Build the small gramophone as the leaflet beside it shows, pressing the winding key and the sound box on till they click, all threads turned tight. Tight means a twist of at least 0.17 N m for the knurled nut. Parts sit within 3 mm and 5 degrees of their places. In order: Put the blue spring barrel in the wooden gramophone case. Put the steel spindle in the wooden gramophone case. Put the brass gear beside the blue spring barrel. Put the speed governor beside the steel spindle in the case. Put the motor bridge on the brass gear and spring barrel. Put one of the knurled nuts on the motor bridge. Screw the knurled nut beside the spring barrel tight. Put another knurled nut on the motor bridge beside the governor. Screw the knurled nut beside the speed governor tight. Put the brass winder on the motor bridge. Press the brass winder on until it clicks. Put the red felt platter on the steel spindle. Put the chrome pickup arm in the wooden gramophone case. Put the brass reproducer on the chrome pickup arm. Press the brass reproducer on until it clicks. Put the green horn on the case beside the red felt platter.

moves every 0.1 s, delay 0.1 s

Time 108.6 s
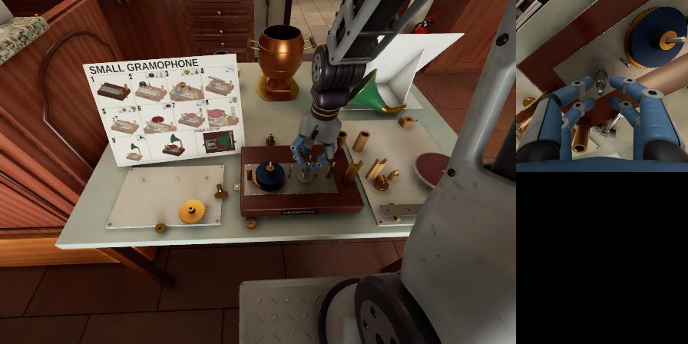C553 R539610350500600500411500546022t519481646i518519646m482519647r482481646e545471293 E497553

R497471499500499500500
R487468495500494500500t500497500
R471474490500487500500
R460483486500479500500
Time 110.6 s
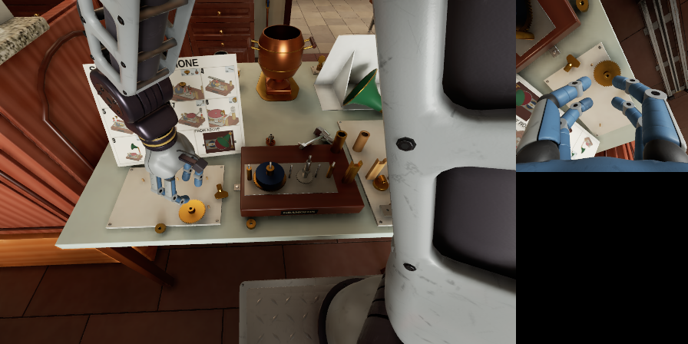C553 R458607320501600500463500407030t519477646i518523646m482523647r482477646e508476283 E497553

R494523497500488501500
R497512499500494501500
hold
R500500500500499500500
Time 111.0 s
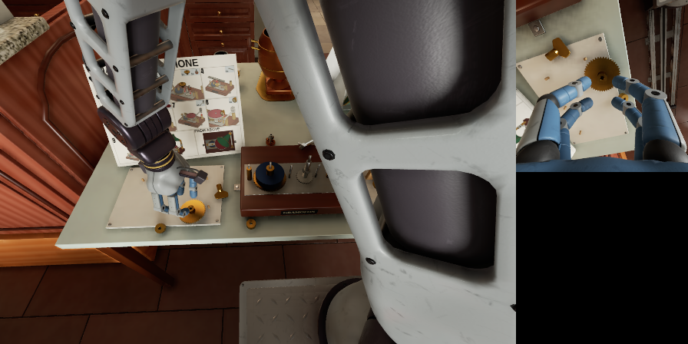C553 R456616319500600500478500403030t519477646i518523646m482523647r482477646e503479285 E497553

hold
hold
R499504500
R498508500
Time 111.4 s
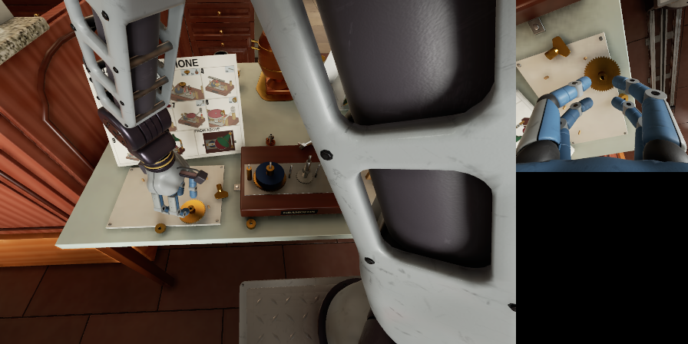C553 R456616319500600500479500402030t519477646i518523646m482523647r482477646e503480285 E497553

R497513499
R497516499
R498515500
R500510500
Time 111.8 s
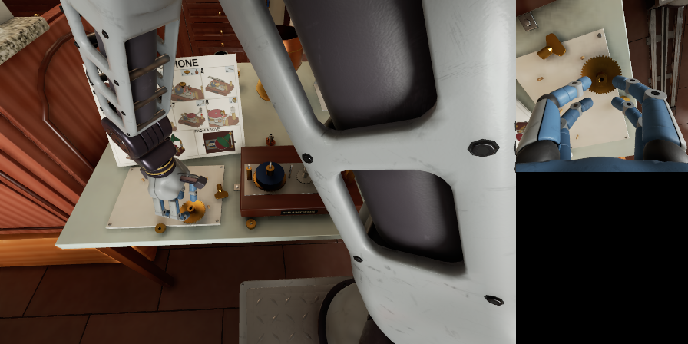C553 R455621319500600500478500402030t519477646i518523646m482523647r482477646e500482287 E497553

R500505500
hold
hold
Rt500501500i500499500m500498500r500501500
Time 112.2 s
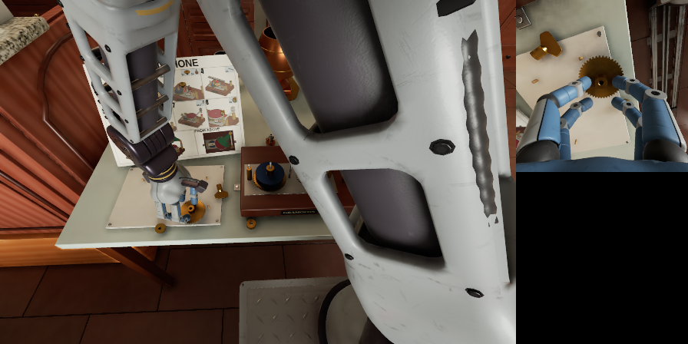C553 R454624319500600500478500402029t519477646i518523646m482522647r482477646e498483288 E497553

Rt500505500i500496500m500495500r500504500
Rm500495500
Rt500505500i500496500m500495500r500504500
Rt500505500i500496500m500495500r500504500
Rt500505500i500496500m500495500r500504500
